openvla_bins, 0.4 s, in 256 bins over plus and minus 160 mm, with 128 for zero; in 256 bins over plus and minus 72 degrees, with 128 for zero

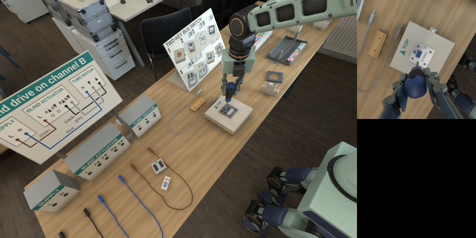R 212 -118 685, 11 50 86, 99 -3 -11, 31. Base. Camera 743, -12 -55 -83

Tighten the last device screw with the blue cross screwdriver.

127 117 113 127 123 121 47 128 128 128
